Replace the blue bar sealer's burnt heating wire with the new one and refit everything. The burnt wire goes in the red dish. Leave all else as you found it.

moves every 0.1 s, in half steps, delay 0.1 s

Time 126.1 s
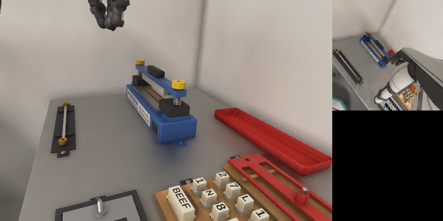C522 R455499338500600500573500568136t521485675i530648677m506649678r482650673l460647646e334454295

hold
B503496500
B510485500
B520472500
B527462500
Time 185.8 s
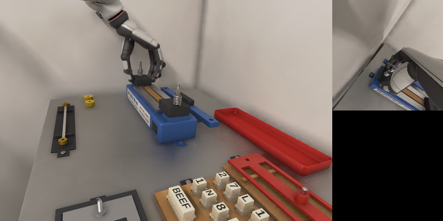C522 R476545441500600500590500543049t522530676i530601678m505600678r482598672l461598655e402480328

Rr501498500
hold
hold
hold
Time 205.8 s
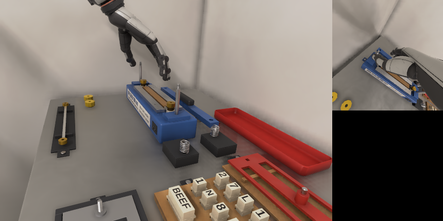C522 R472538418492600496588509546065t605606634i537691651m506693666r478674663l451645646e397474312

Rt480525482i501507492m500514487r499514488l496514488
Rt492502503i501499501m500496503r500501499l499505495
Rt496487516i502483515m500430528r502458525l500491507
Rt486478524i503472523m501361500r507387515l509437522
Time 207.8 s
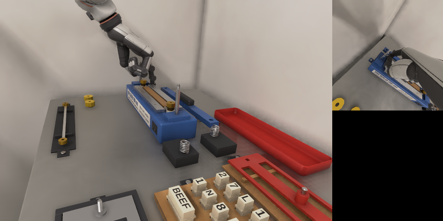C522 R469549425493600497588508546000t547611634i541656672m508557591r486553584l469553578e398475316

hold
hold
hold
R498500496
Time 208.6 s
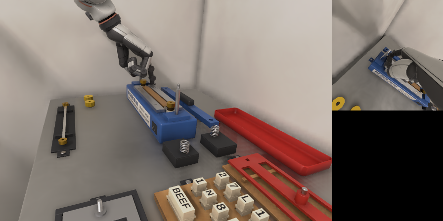C522 R469549424493600497588508546000t547611634i542658672m508557591r486553584l469553578e397475316

R501500488
R505500486i499498501
R505500486
Ri498498501
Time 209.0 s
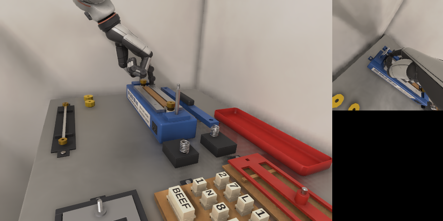C522 R469549422493600497588508547000t547611634i543657672m508557591r486553584l469553578e397474314

Ri496497501
hold
Ri495497501
R502498496
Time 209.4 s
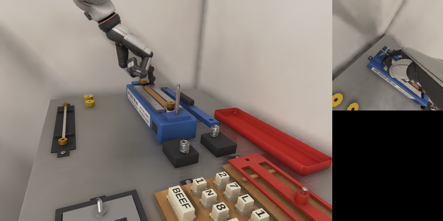C522 R469549422493600497588508547000t547611634i543657672m508557591r486553584l469553578e397474314

R504496496i495496501
R504492496i495497501
R503488494i494498501
R501486494i494498501
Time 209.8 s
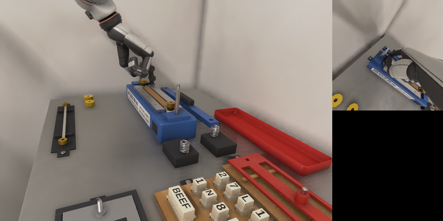C522 R469548423492600496588509547000t547611634i542655672m508557591r486553584l469553578e397474314

R501484494i494498501
R503482494
R503482492
R501484492
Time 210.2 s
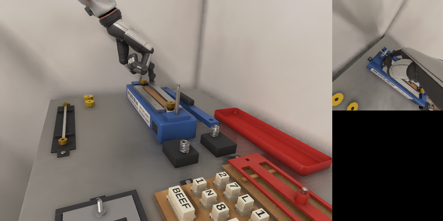C522 R469546423492600496587509548000t547611634i541655672m508557591r486553584l469553578e397474314

R501484492i494499501
R501482492500504500500
R501482492
R503482492
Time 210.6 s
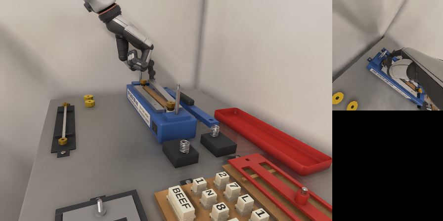C522 R469543422492600496587509548000t547611634i541656672m508557591r486553584l469553578e397474314

R501482492
R497488490
R491494489
R489496489
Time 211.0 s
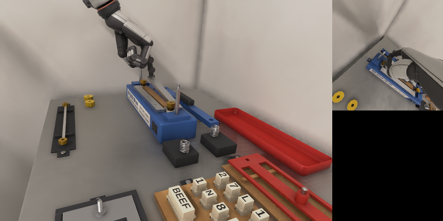C522 R468540422492600496587509548000t547611634i541656672m508557591r486553584l469553578e397474313

R489496487
R489498487
R491498487i495497500
R495500489
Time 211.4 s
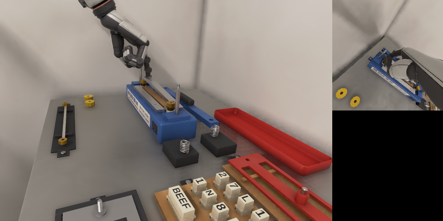C522 R466541420492600496587509548000t547611634i540656673m508557591r486553584l469553578e395473311

hold
R503502494
R502504496i496498501
R500502498i496497501
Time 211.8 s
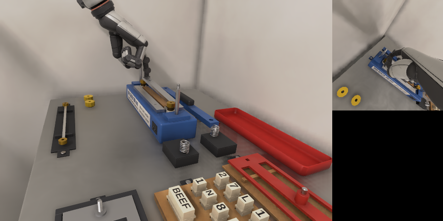C522 R465541420492600496587509548000t547611634i540655672m508557591r486553584l469553578e395473311

R498498502
R497496506i496498501
R495498508
R495498508i499499501
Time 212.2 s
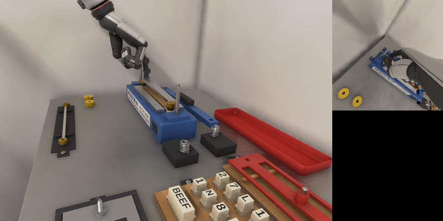C522 R465541422492600496588509547000t547611634i537653673m508557591r486553584l469553578e395473312

R495496508i500501500
R498488504i501502500
R500480500i503503499
R502476498i504502499
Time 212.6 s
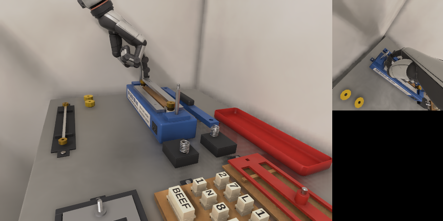C522 R464540423492600496588509546000t547611634i537655673m508557591r486553584l469553578e395474313

R502478498
R500486498
hold
R500498498
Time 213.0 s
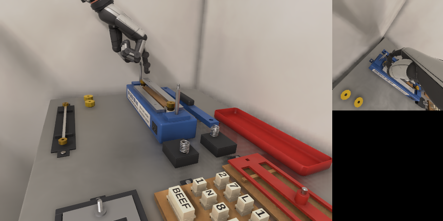C522 R464537423492600496588509546000t547611634i541656672m508557591r486553584l469553578e396474313

hold
hold
hold
R500498496
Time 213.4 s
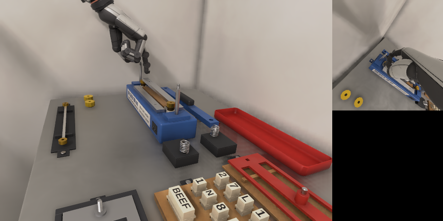C522 R464537424492600496588509546000t547611634i541656672m508557591r486553584l469553578e396474314

hold
R500496496
hold
hold
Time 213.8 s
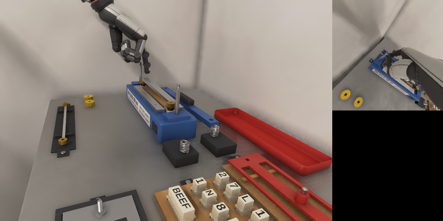C522 R464536423492600496588509546000t547611634i541656672m508557591r486553584l469553578e396474313

hold
Rt500497503i499500501
Rt498477523i494498502m500500502
Rt491440541i487495503m501502507r500500502l500501501
